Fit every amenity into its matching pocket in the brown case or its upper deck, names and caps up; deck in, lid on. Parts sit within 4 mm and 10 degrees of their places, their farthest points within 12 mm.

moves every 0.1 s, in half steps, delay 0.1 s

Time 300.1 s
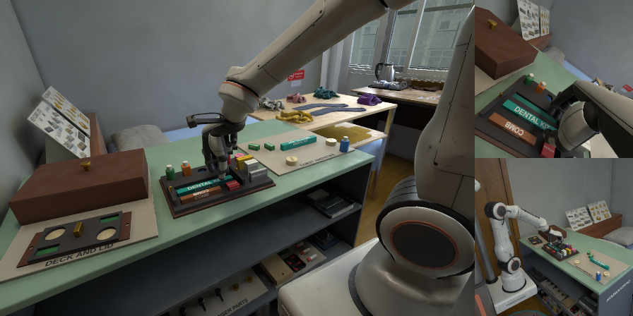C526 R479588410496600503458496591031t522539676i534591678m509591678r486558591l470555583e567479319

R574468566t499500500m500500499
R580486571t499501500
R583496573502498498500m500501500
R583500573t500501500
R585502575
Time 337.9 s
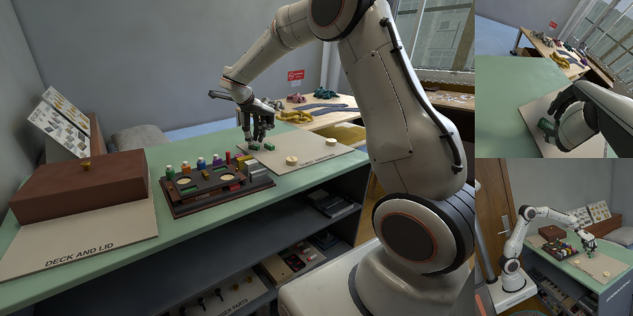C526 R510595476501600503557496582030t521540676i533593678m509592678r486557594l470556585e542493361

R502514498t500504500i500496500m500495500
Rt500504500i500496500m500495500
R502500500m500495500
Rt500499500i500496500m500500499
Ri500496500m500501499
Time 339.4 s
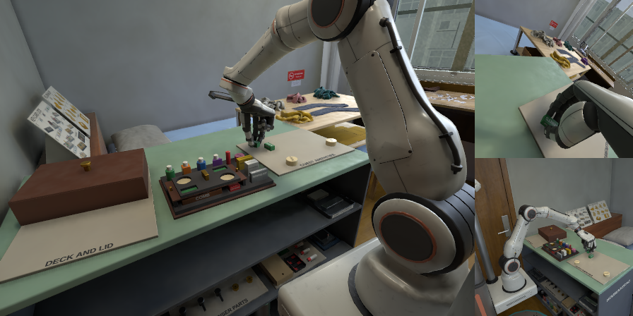C526 R510592476501600503556497583017t522547677i533586678m509584678r486557586l470557578e543492360

R471446439498468504500r500501496l500501497
R468470433498466504500
R466486429496462502500r499501497l500501497
R466490431496462502500r499502498l500501498
R466494429496462504500
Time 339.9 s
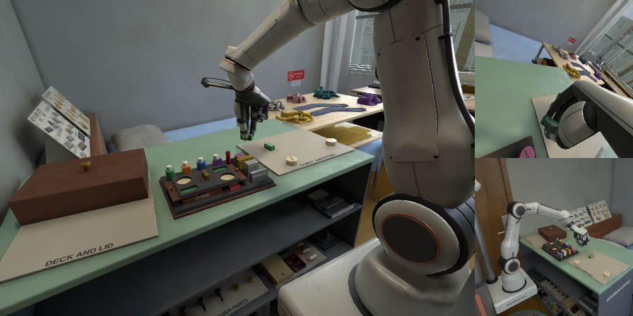C526 R502581460499600502530498595017t522547676i533586678m509584678r486558581l469559574e551484344

R466496429494462505500
R468496429494462503500r500502499
R466496431494464503500
R466496429494462503500
R466496431494462503500
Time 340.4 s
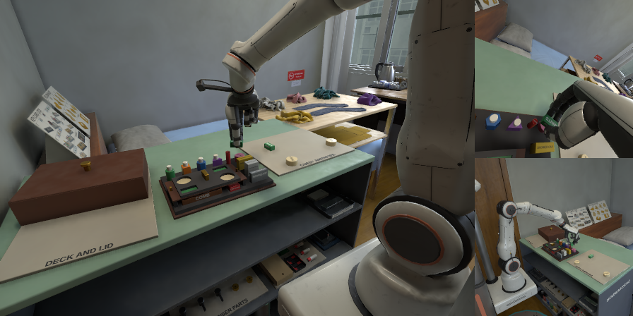C526 R492580441497600499495501600017t522547676i533586678m509584678r486561579l469559572e558480331

R466496431494462505500
R464498432494462503500
R466504433494464503500
R469514439494468503500
R479526458494478503500
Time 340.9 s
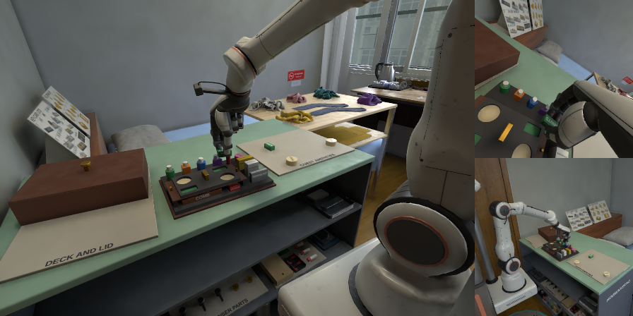C526 R482579423498600495461504592017t522547676i533586678m509584678r486561579l469559572e563479323

R489532477496488502500
R497522490
hold
R502500500498500500500
R502500500
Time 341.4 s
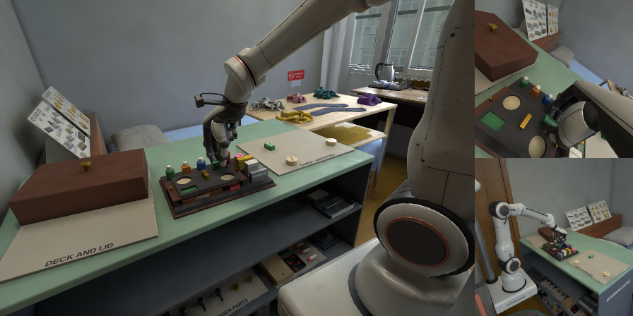C526 R479585416498600493451505587017t522547676i533586678m509584678r486561579l469559572e563479323

hold
hold
R498502502504498496500
R496506504505496493500t499510498m500493497
R498508504503498494500
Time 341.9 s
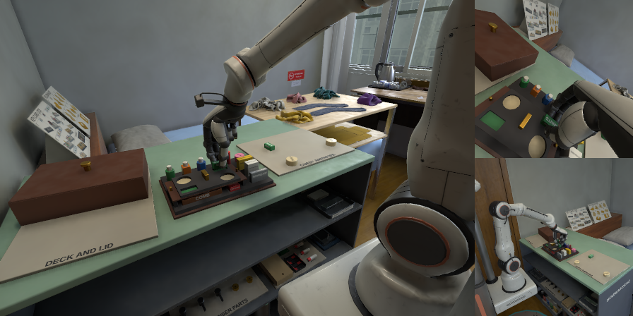C526 R479585417499600493450506587017t522547676i533586678m509584678r486561579l469559572e563479324

R502504504502500498500
R502502504
R504500504
R504502500506500499500
R504502496514500500500
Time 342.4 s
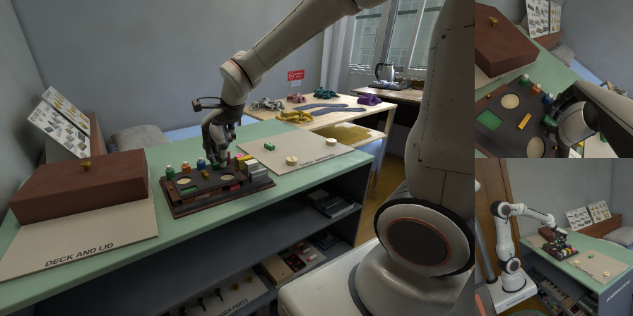C526 R479587418502600495449506586017t521546677i533586678m509584678r486561579l469559572e562479325

R503502492518500500500
R501502492516500500500
hold
hold
R502502500
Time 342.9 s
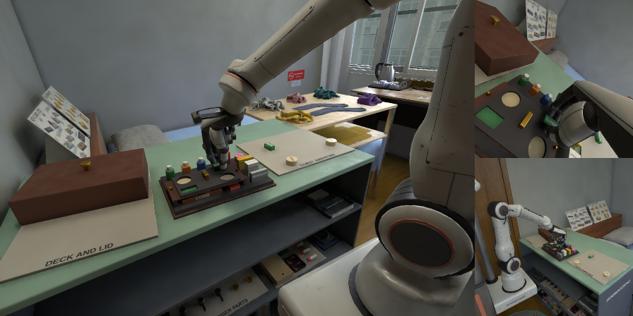C526 R479587417502600506450495586017t521546677i533586678m509584678r486561579l469559572e564479322

hold
Rt500508498i500498499m500495498
Rt500503499i500499499m500498499
Rt500499500i500501500m500501500
Rt500498500i500501500m500501500
Rt500498500i500502500m500502500
